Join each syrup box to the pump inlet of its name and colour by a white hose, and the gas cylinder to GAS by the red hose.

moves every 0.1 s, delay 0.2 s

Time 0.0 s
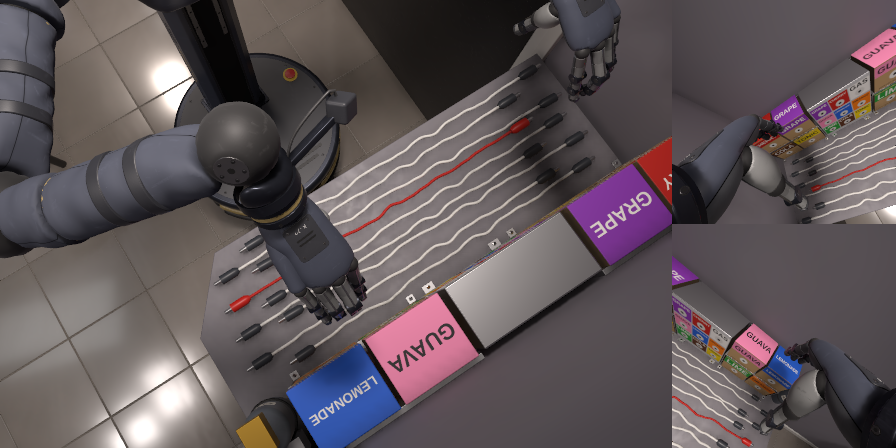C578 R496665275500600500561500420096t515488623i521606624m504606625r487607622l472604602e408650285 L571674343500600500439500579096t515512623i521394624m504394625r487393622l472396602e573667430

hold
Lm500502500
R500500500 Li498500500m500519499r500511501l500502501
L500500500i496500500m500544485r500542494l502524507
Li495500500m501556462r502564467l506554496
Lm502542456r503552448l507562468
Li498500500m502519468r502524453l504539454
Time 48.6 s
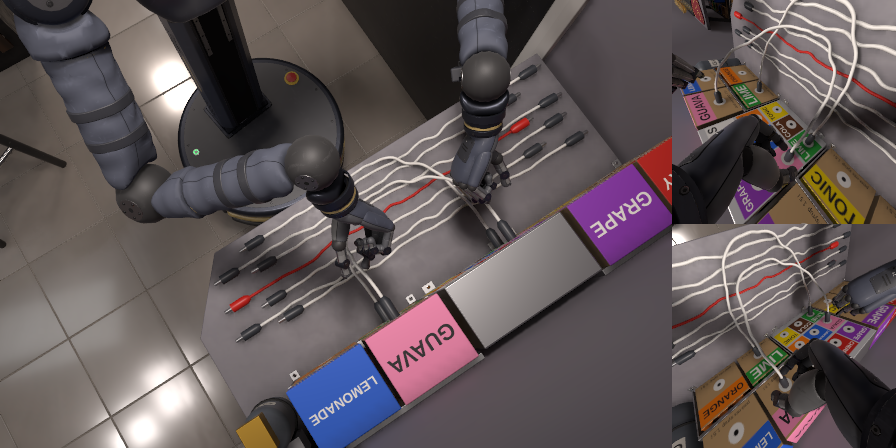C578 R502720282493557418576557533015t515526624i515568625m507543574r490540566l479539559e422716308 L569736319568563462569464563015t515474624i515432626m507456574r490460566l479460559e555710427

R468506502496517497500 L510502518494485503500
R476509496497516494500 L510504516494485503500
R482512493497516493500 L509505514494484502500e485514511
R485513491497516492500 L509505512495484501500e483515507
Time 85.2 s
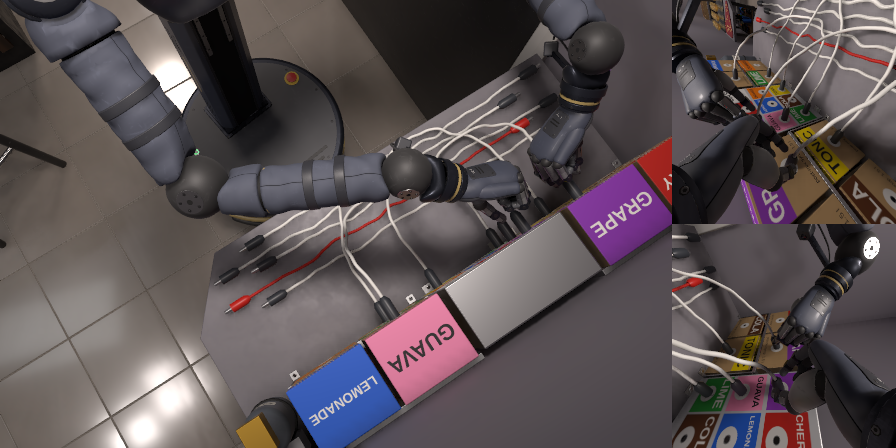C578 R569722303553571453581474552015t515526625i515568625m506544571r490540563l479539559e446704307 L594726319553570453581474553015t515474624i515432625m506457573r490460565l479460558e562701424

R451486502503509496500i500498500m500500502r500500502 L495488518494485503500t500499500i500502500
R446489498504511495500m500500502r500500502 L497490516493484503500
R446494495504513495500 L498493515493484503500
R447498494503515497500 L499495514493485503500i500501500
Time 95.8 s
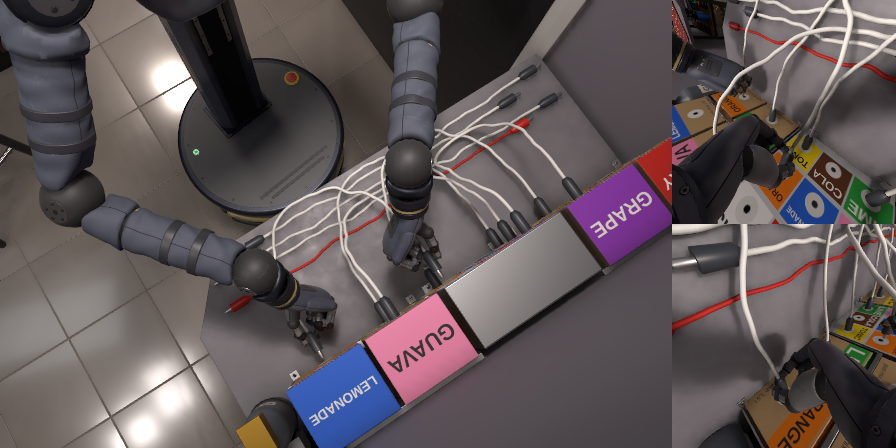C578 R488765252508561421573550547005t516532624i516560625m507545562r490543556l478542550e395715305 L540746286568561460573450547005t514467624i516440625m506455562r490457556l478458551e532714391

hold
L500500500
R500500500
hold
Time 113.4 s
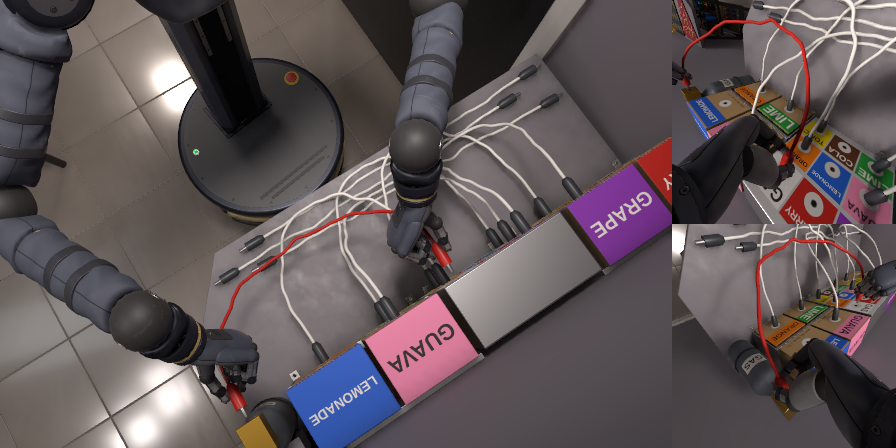C578 R461718232509562422572550547005t515533624i515561626m507545562r490543556l478542551e378697296 L540726286568561460573450547005t513468624i516442625m507455563r490457556l478458551e540705388

hold
Rt499512497
R500500499 L501501500
R500501499 L501501500
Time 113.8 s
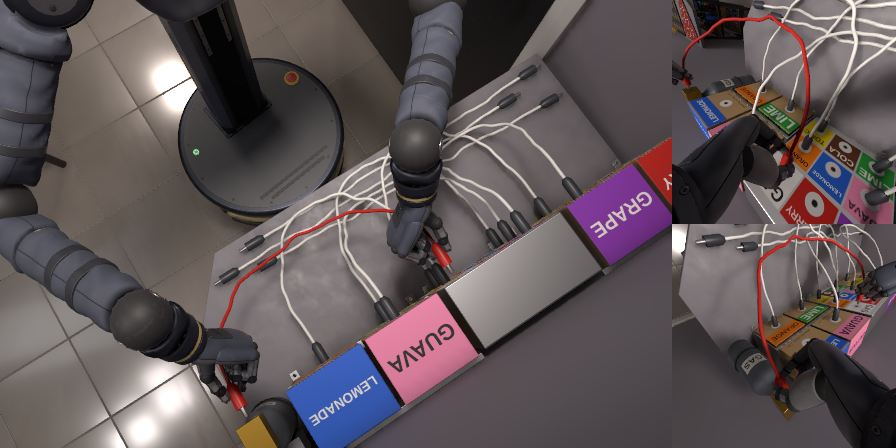C578 R461718232509561422573550547005t515533624i515561626m507545562r490543556l478542551e378698297 L540726286568561460573450547005t513468624i516442625m507455563r490457556l478458551e540705388

hold
hold
hold
hold
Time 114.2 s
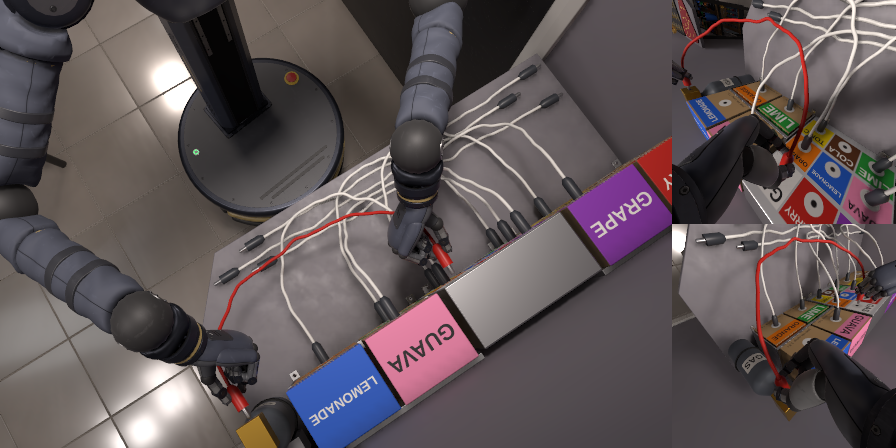C578 R461718232509561422573550547005t513533624i515560626m507545562r490543556l478542551e378698297 L540727286568561460573450547005t513468624i516442625m507455563r490457556l478458551e540705388

R499500500 L500500498
R498500499501500501500 L501501495
R499500497 L502500495
R501500496 L502500496
R502500497 L502500497
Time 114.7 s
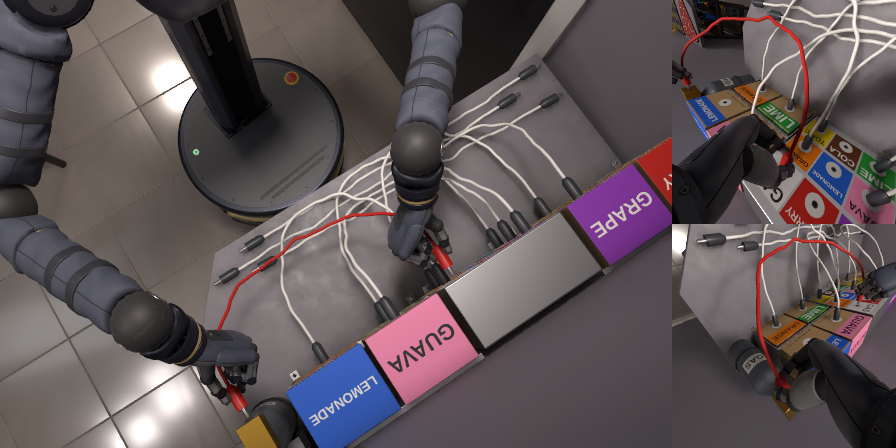C578 R460718232508562422572550548005t513533624i515560626m507545562r490543556l478542551e379697296 L541727285568561460573450547005t513468624i516442625m507455563r490457556l478458551e540705387

R503499498 L502500497
hold
hold
hold
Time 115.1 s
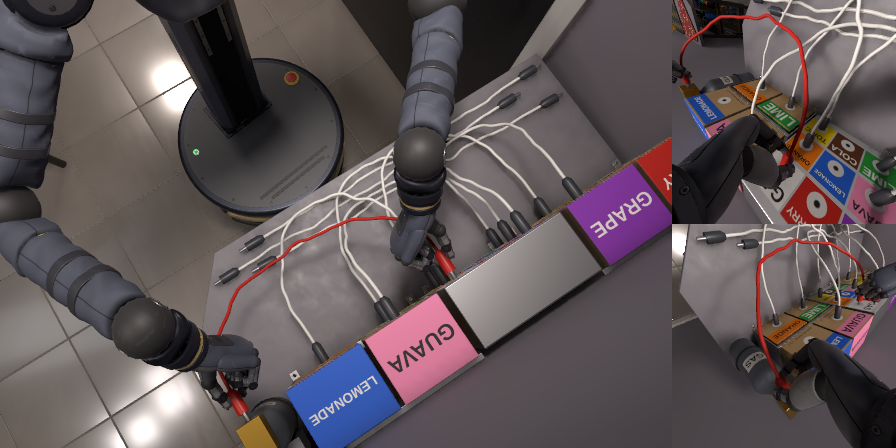C578 R461718231508562422572550548005t513533625i515560626m507545562r490543556l478542551e380697296 L541727284568561460573450547005t514468624i516442625m507455563r490457556l478458551e540704386

hold
hold
hold
hold
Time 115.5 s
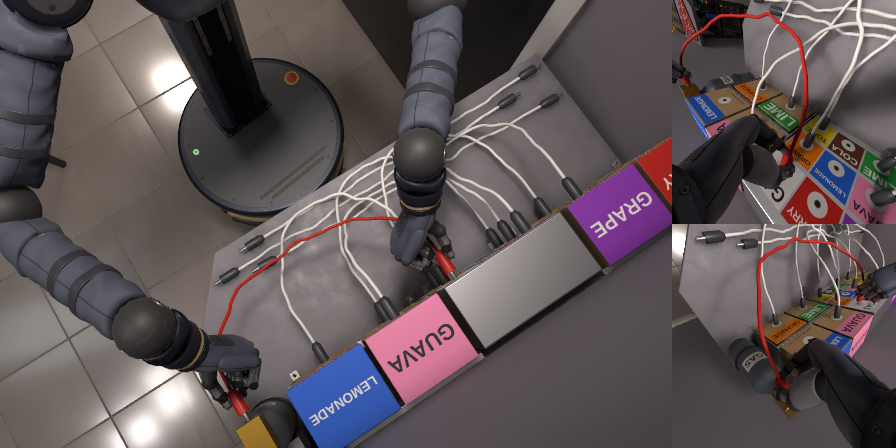C578 R461718231508562422572550548005t513533625i515560626m507545562r490543556l478542551e380697296 L541727284568561460573450547005t514468624i516442625m507455563r490457556l478458551e540704386

hold
R501499500 L500500499
R502498499 L500499498
R503498498 L501499497
R503499496t501513496i502485495 L503500496
R503500495t501516495i503483494 L505500495
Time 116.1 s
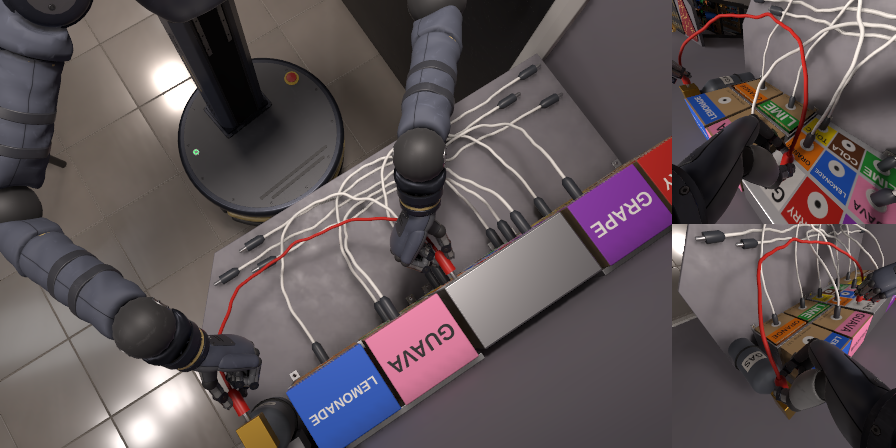C578 R461718230508562422572550548005t513533625i515560626m507545562r490543556l478542551e381697295 L541727283568561460573450547005t514468624i516442625m507455563r490457556l478458551e540704385

R503500494t501519493i503480492 L505499494
R504500493t501521492i504478491 L506499493
R504501492t502523491i505476490 L507500493
R504501492t502526490i505474489 L508501493
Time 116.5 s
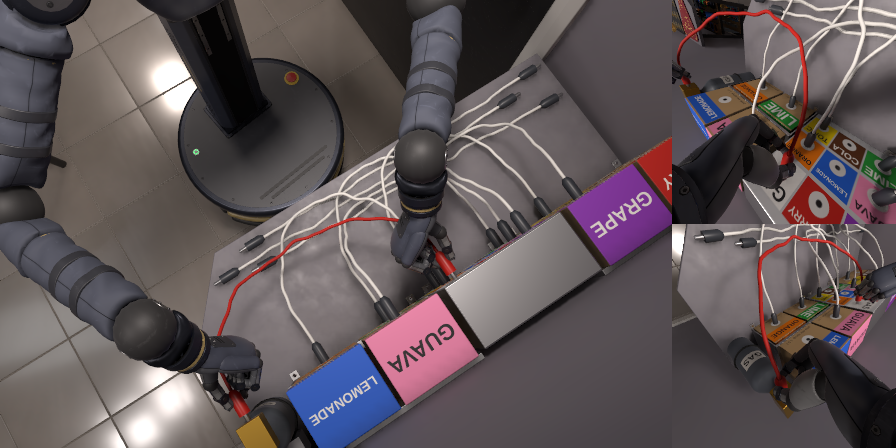C578 R462717230508562422572550548004t514533624i515560626m507545562r490543556l478542551e382697295 L541726283568561460573450547005t515468625i516442625m507455563r490457556l478458551e539703384

hold
Rt502525490
Ri505474488 L505500497t501473490i505525489
hold
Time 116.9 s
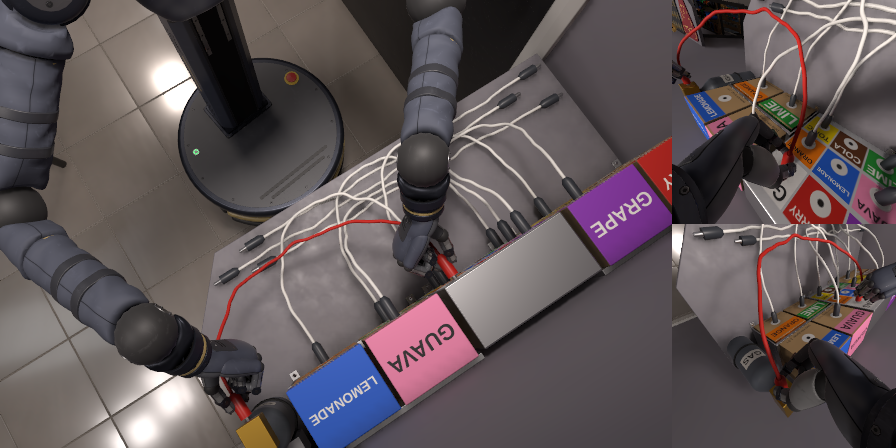C578 R462717229508562422572550548004t513534624i516560626m507545562r490543556l478542551e382697294 L542726282568561460573450547005t516468625i516442625m507455563r490457556l478458551e539703384

hold
hold
hold
hold
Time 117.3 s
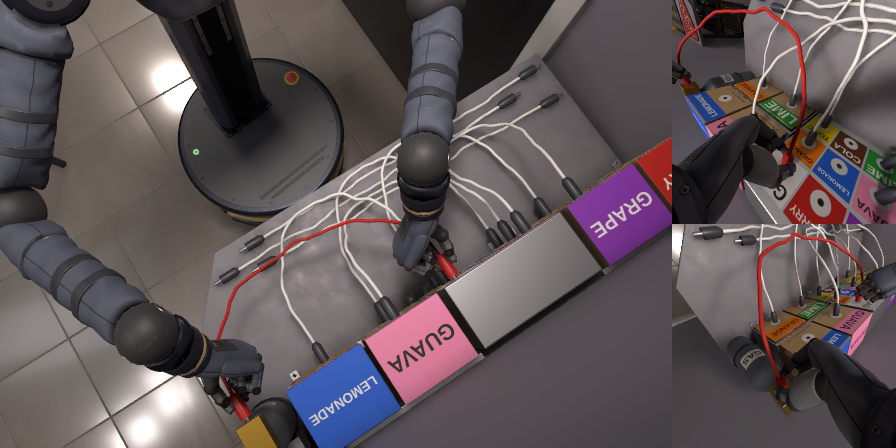C578 R462717229508562422572550548004t514534624i516560626m507545562r490543556l478542551e383697294 L542726282568561460573450547005t515468625i516442625m507455563r490457556l478458551e539703384

hold
hold
R502501498t501517494i503483493 L503501498t500482494i503517493
R500501501t500504499i500496499 L502501501t500496499i501504499
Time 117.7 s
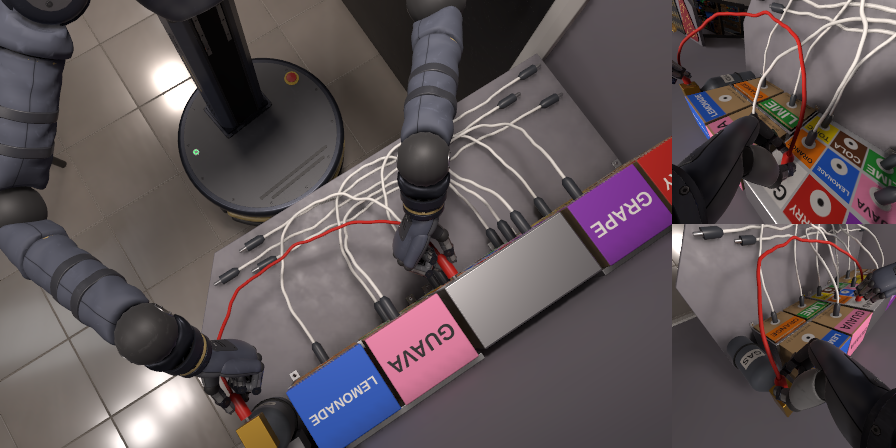C578 R462717229508562422572550548004t514534624i516560626m507545562r490543556l478542551e383697294 L542726282568561460573450547005t515468625i516442625m507455563r490457556l478458551e539703384

R498502505t500499500i500501500 L499501505500500500500t500501500i500499500
R496502509t500498500i499502500 L496501508t501502500i500498500
R495501510t501497500i500503500 L494500509t501503500i499497500
R495499508t501495500i500505500m500500501r500500501l500500501 L494499509t501505500i499495500m500500501r500501501l500500501
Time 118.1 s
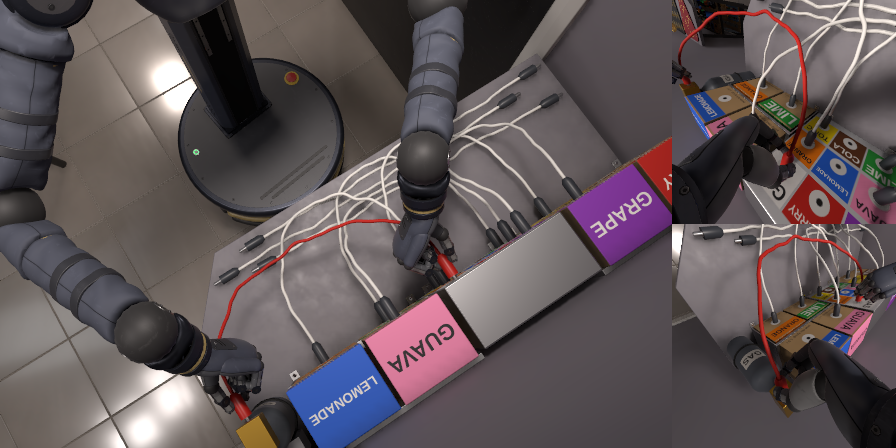C578 R462718230508562422572550548007t513532625i516562626m507545562r490543556l478542551e380697295 L542727283568561460573450547008t514470625i516440626m507455563r490457556l478458551e540704386

Rt501495500m500499505r500498504l500498504 Li499493500m500501505r500502504
R500501501t501497500i499503500m500497506r500499503l500499503 Lt500502500i500495500m500501504r500501503l501502505
Rm500498507r500498506l501498505 Lm500501507r500502506l500501503
Rm500500506l500500503 Lm500500504r500501504l501503504
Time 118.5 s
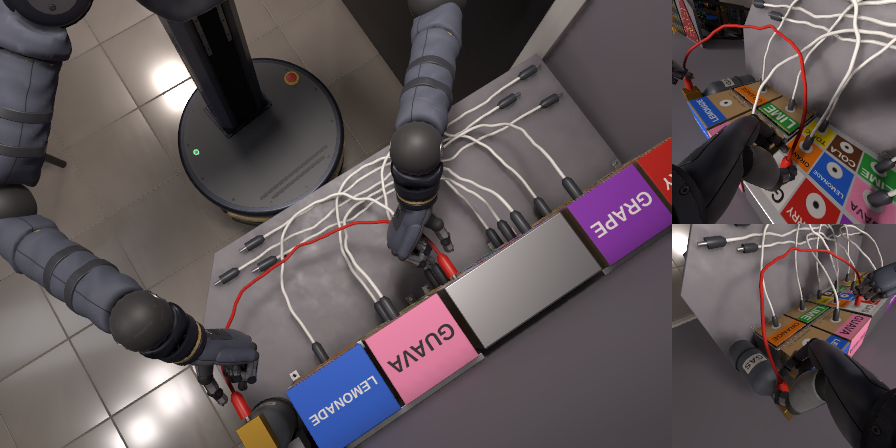C578 R460718233508562422572550548014t514527625i516566626m507545565r490542558l478541553e378697296 L540727286568561460573450547015t515474625i515434626m507456565r490458558l478459552e540705387

Rr500500504l500500503 Lm500499504l501502503
Rm499501503r500500502l500500502 Lm500500502r500500502
R500499501m499500502r500500502 L499499501m500500502r500500502l500500502
R500499501r500500502l501500501 L499499501m500500502r500500502
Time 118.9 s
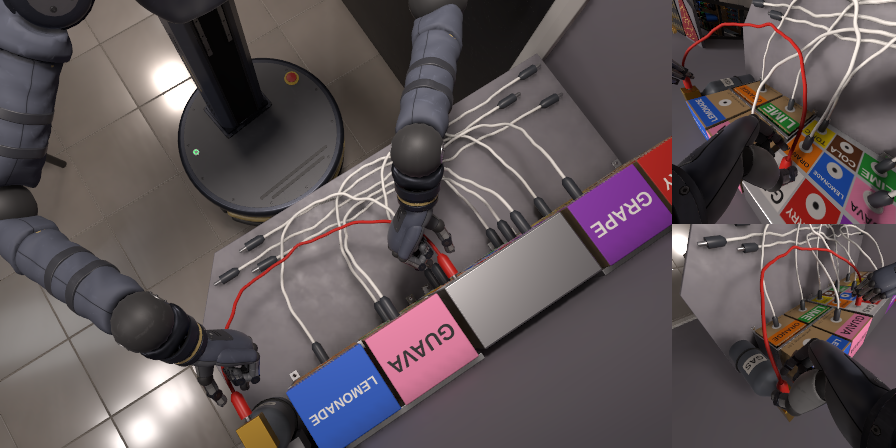C578 R460718232508562422572550548014t514526624i515567626m507544572r490541563l478540557e378697296 L540727285568561460573450547016t515474625i515432626m507456571r490460563l479462557e540705387

Rm500500501r500500502l501500501 Lm500500502r500500502
Ll500499501
Lm499500502
Rl500499501
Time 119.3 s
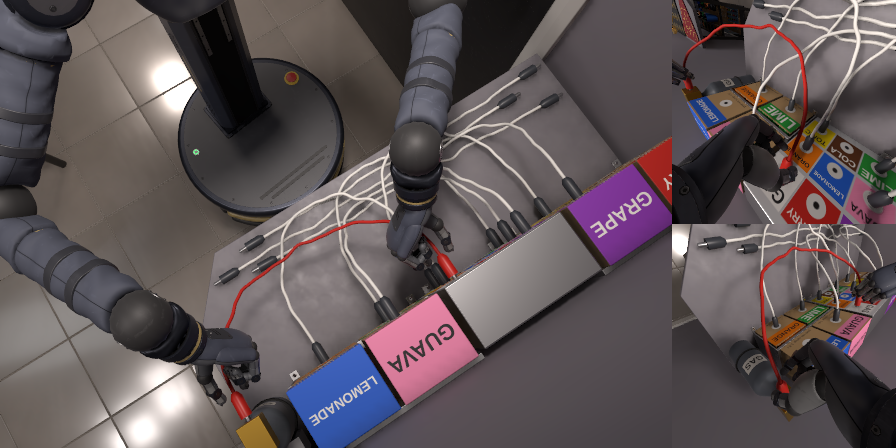C578 R460718233508562422572550548014t514526624i515567626m506543574r490540566l479540559e378697296 L540727285568561460573450547015t515474625i515432626m506456574r490460566l478461559e540705387

Rt501506500i501493500 L501500500t500494500i500506500m500500501
R501500500 L502500500
Ri500493500 L502500500t500494500i500507500
Rt500505500i500493500 Lt500494500i501507500
Rt500504500i501493500 L501500501t500495500i501507500
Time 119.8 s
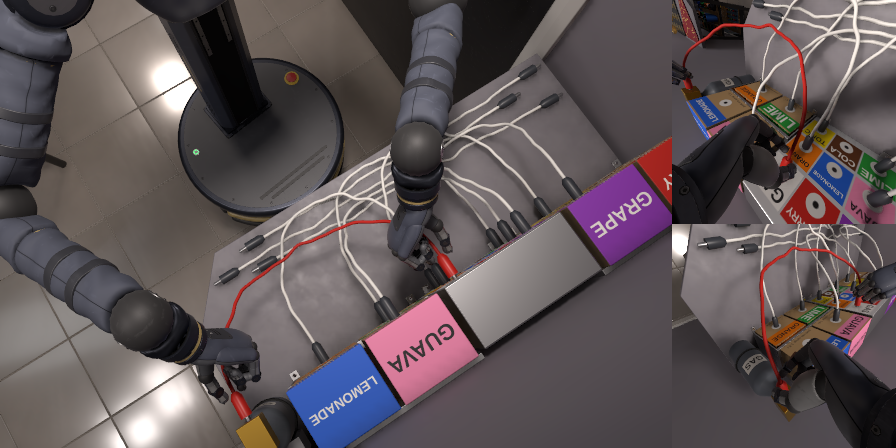C578 R460718233508562422572550548005t515532624i516561626m506544574r490540566l478539560e378697296 L540727285568561460573450547007t515469625i515438626m507456575r490460566l478461559e540705387

Rt500504500i501493500 Lt500495500i501507500
Rt500505500i501498499 L500499500t500494499i500502499
R501499498t500507498i501490497 L501499499t501490497i502512496m500500499
R502499496t502523491i504474489m500500498r500500497l501501498 L503499497t502473488i505528486m500500497r500500498l500500498
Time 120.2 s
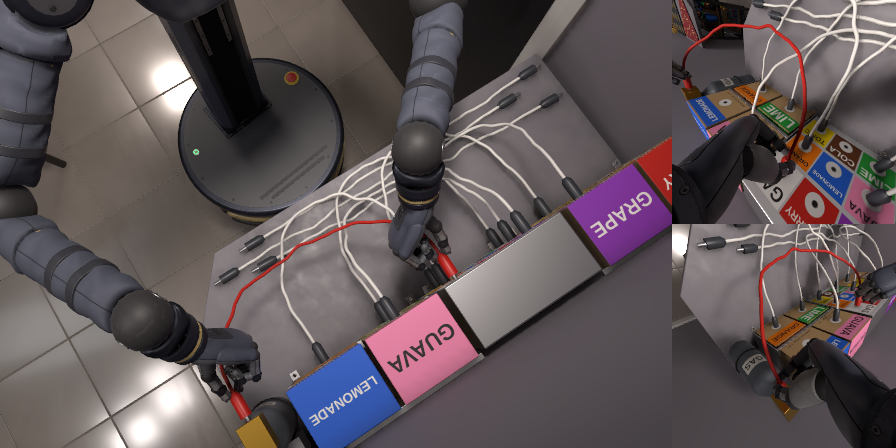C578 R460718233508562422572550548000t515535625i516556627m506544574r490540566l478539560e378697296 L540727286568561460573450547000t515465625i516442627m507456575r490460566l478461559e540705387

R502498494t504536481i508461478m500500497 L504499495t505460477i509542473r500500497l501500497
R504498491t506544474i510455469m500500497r500500497l501501497 L506499493t506456473i510545469m500500497
R506499488500500500500t506545473i510455468m500500497r500500497l501500498 L509499490m500500497r500500497l501499497
R508500484m500500497l501500498 L512500486t505458474m500500497r500500497
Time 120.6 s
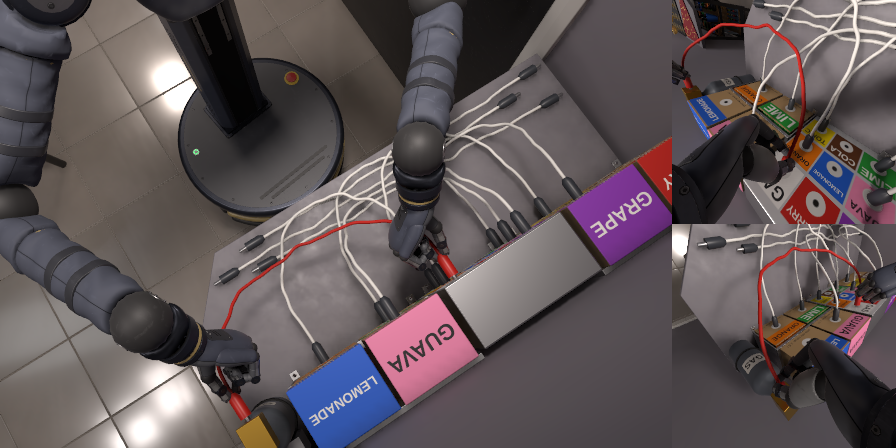C578 R460717232508563422572550548000t516536625i517553626m506544571r490540563l479540557e380697296 L540726285568562460573450547000t516461624i517444626m507456572r490460563l479461557e540704386

R510501481m500500497r500500497l500500498 L515501483m500500497l500500498
R511501478i510454468m500500497r500500497l500500498 L517501482m500500497r500500497l500500498
R512501476 L519502480
R513502475t505544473m500500497r500501497l500501498 L519502480m500500497r500499497l500499498
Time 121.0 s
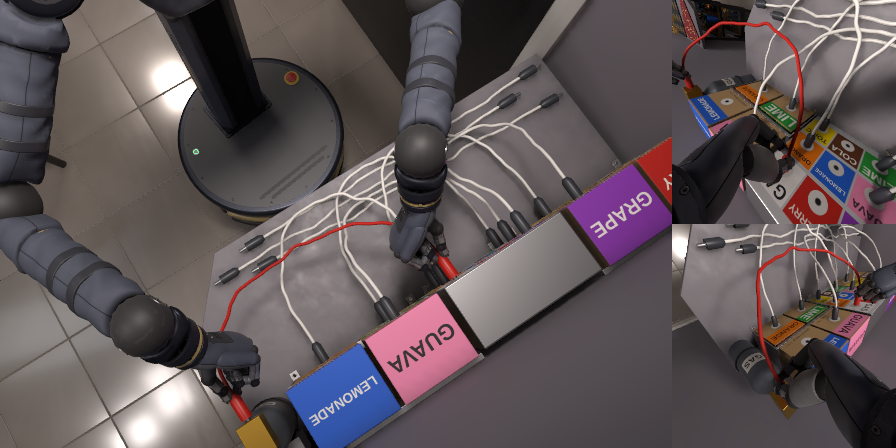C578 R461717232508564423572550549000t517537624i517554626m506544568r490540560l479540555e383697294 L541725284567562460573450546000t517460623i517442626m507456568r490460560l479460554e540702384

L517501482
R508501481i510452467m500500497r500501498l500501498 L514501485498500499500m500500497l500499498
R506502486 L510502489m500499498r499499499
R505502490m500501498r500501499l500501498 L507502492
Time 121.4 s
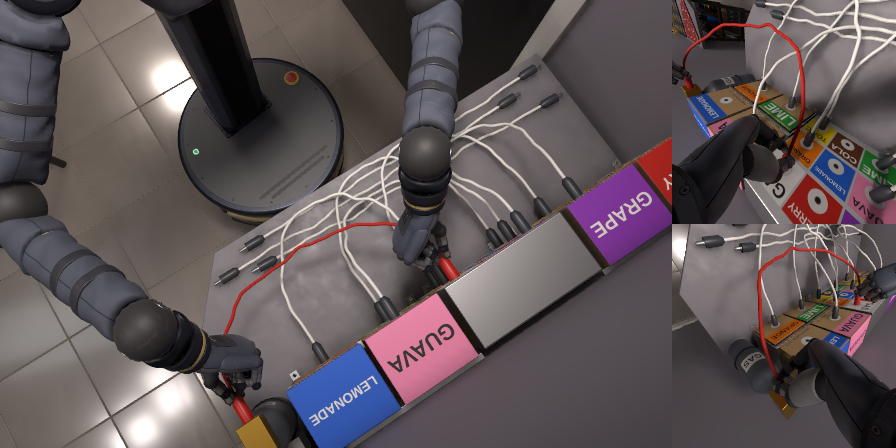C578 R462717231508564423571550549000t518539624i517556627m506544565r490541558l478541553e384697294 L542725284567563460574450545000t518459623i517441626m507456565r490459557l479459552e540702384

R503502493 L504502495
R502502494 L503502495m500500499r500499499l500499500
R503501494r500501499
hold
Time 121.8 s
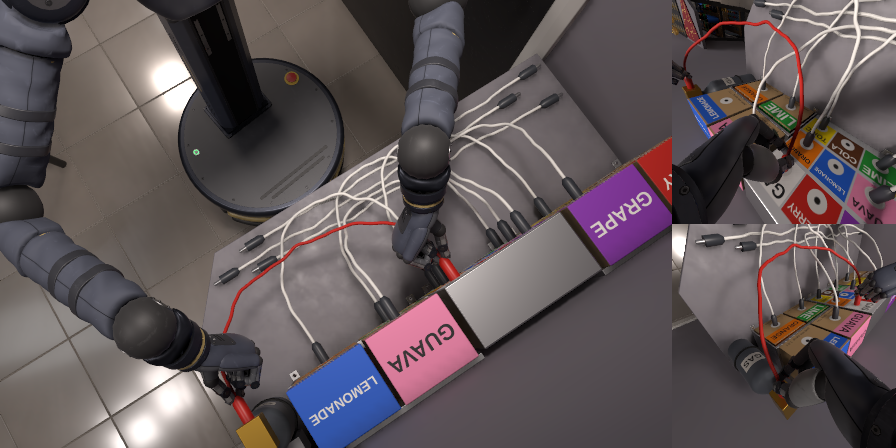C578 R461717231508563423572550548000t517539624i517555626m506545563r490542557l478542551e381697295 L542726284567562460574450546000t517459623i516441626m507455563r490458557l478459551e541703386

hold
R503501494 L504501495
hold
hold
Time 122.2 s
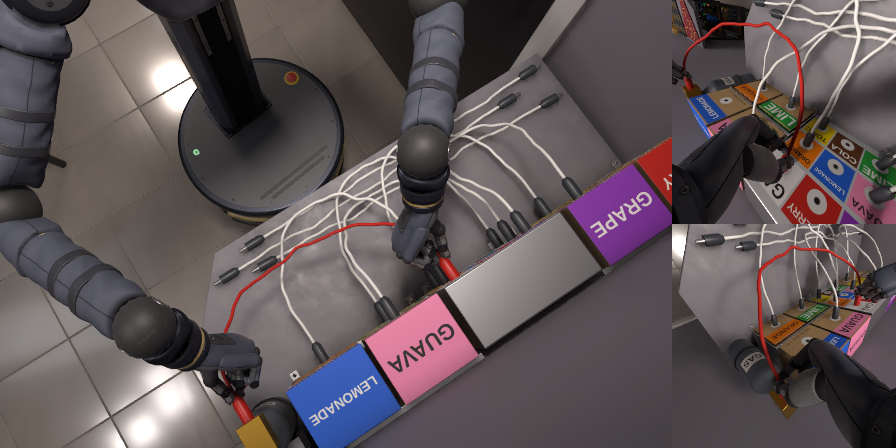C578 R461717231508563423572550548000t517539624i516555626m506545563r490543556l478542551e381697295 L542726284567562460573450546000t517459623i516441626m507455563r490458556l478458551e540703386

R503500495t504541476i510454469 L503500495t505462477i510546471r500499500
R503499496t502527487i506468483m500500502r500499502l500499501 L501499496t502476487i506532483m500501503r500501502l501501502
R503497499t499503497i501495496m500499507r500499503l501498505 L499496498t500500498i501507496m500501507r500501504l501503504
R503493502t498489500i499511499r500499506l501497507 L497493500t499513501i499492499m500502509r500502506l501502507
R502489507t498488500i498514499m500499509r500499505l501498507 L493488503t499514501i499489500m500500508l500501504
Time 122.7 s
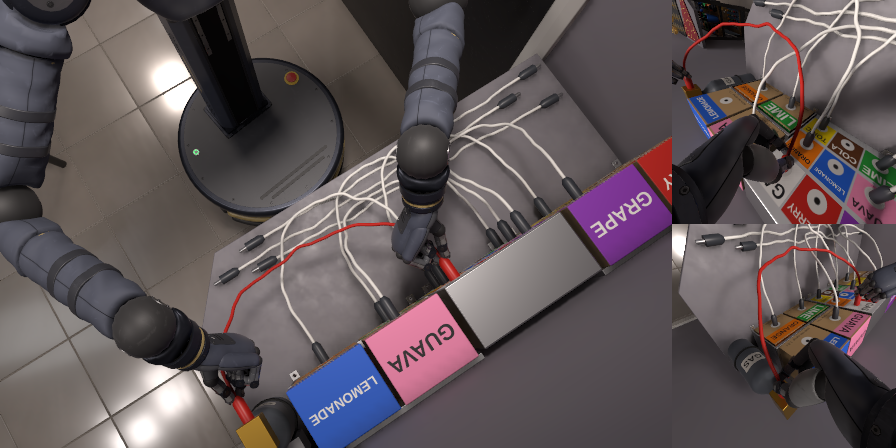C578 R461717231508563423572550548000t517538624i517555626m506545564r490542557l478541551e381697295 L541726284567562460573450546000t516460623i516442626m507456564r490458557l478459552e540703386

R500485514499501499500t498487501i498514500 L491485508498499501500t498514501i498488500l500500502
R496483527499505498500t499494501i499506500r500500502 L497485522495496505500t499506500i499495500r500500502l500500502
R493482536499510496500t500499500i500501500r500500502l500500501e485502509 L506485533491494508500t500501500i499500500m499500501r500500502l501501502
R492486538499513495500i500498500e484505511 L514488538489493510500t500498500r500500502l500500502e518515542
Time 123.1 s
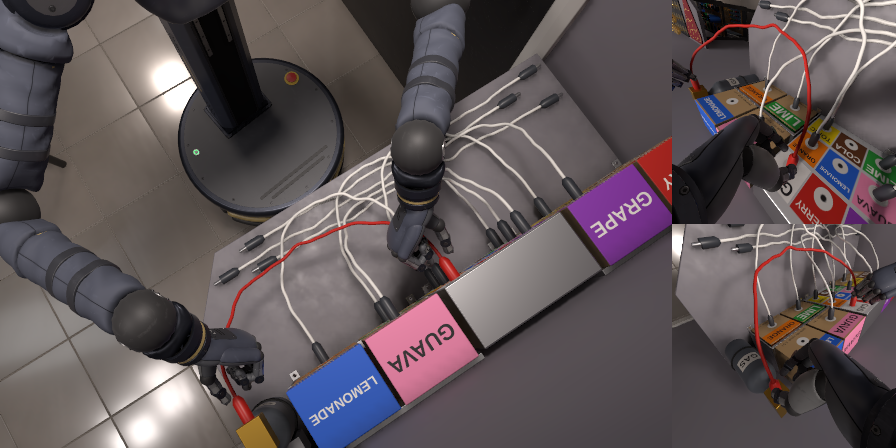C578 R462713235507562422573550547016t515525624i515569625m506543574r490541563l479539559e378696295 L539721286567562459573452548016t515475624i515431625m507456573r490459562l478460557e542705389

R492493535499515494500r500500502e486506512 L518492538489492511500i500501500r500500502
R493501529498516494500e489509513 L520494536489491511500l500500501
R494507523498516494500r500499502e493512513 L520496535489490510500i500501500
R495512519499515494500e497516514 L519501534490488509500
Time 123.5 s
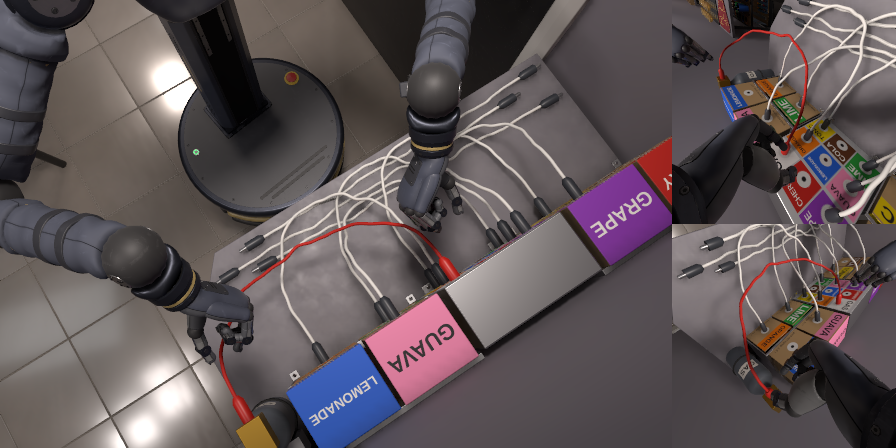C578 R458708251496560420585544530015t515526624i515568625m506543574r490541565l479539559e372698301 L544716302562565456573473563015t515474624i515432625m506457574r490459565l478461559e548711408

R495515517499515494500 L519506534492486507500
R496517516498516494500 L518511533495484504500
R497518516498516494500 L516514531497483502500
R497518515499516494500 L514516528498482501500
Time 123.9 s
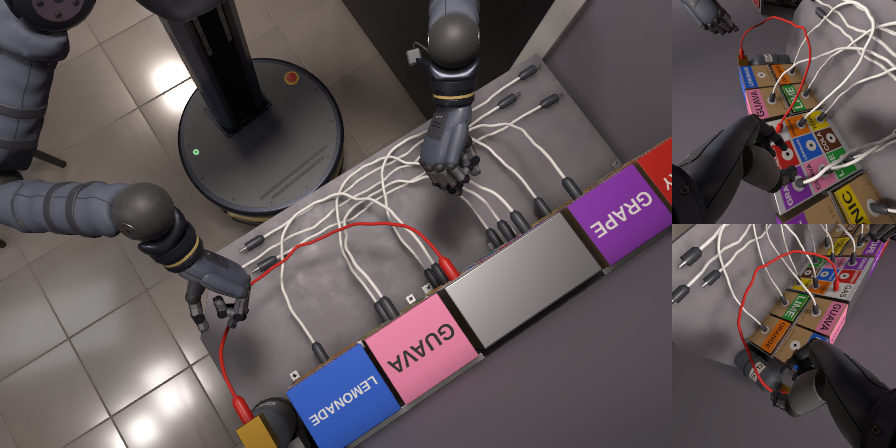C578 R455713259484560421593536508015t515526624i515568625m506543574r490540566l479539559e371706307 L553717318562566458562491578014t515474624i515432625m506457574r490459566l478461560e546718426

R496518515499515494500 L514517527498482501500
R496518515498515494500 L515517528498482501500
R497518515498515494500 L515516528498482500500
R497518515498516494500 L514516528499482500500
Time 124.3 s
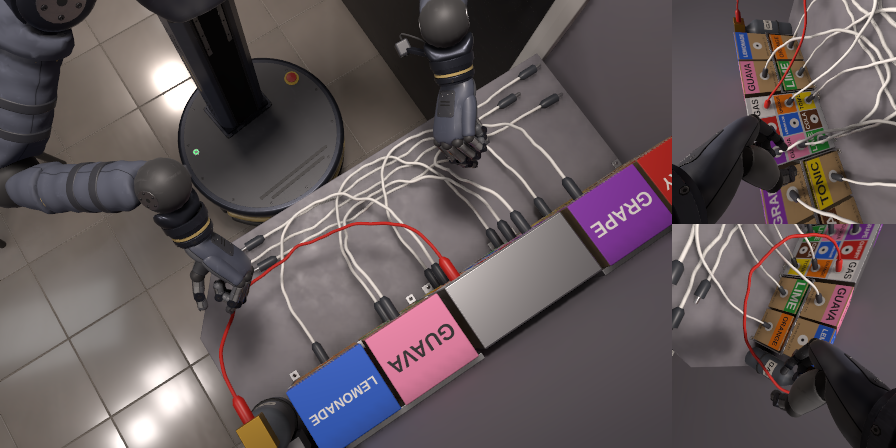C578 R452721266471560426595527485015t515526624i515568625m506543574r490540566l479539559e372715316 L559724331570567474539496592014t515474624i515432625m506457574r490459566l478461560e540723438

R496518514498516494500 L514516528498482501500e477512516
R496518514498516494500 L515517528498482501500
R496518514498515494500 L515517528499482501500
R496518515498515494500 L515516527499482501500
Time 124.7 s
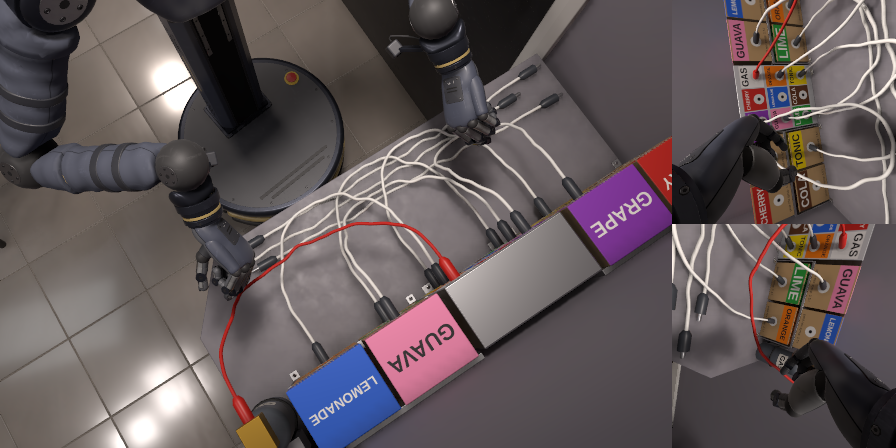C578 R451729272460562432591517462015t515526624i515568625m506543574r490540566l479539559e376723326 L566731344574567491513499599014t515474624i515432625m506457574r490459566l478461560e530728446

R496518515498516494500 L516516528498482501500
R496518514499516494500 L516517528498482501500
R496517514499515494500 L515517528498482500500
R496518514498515494500 L515516528499482500500
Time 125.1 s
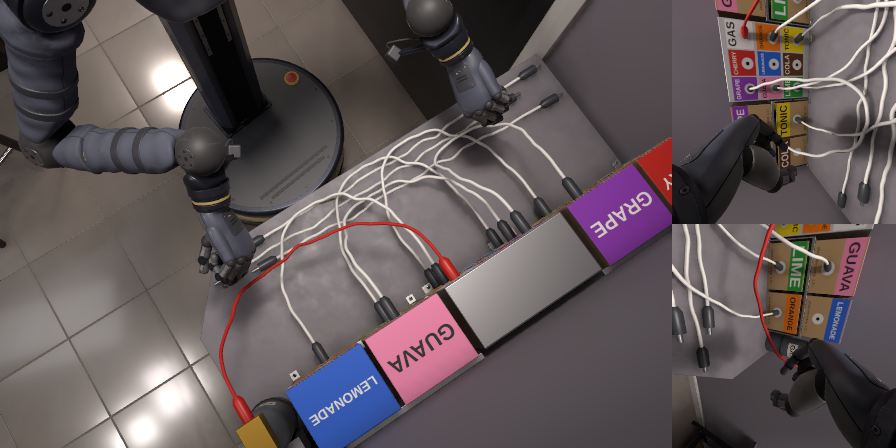C578 R448737279451564441580508441015t515526624i515568625m506543574r490540566l479539559e379729337 L572739357572568509486502599014t515474624i515432625m506457574r490459566l478461560e522731451

R496520513498515494500 L516517527499482501500
R497525512498515494500 L517521526498482501500
R499530510499515494500 L517527523498483501500
R501534504499511496500 L514533513499488501500
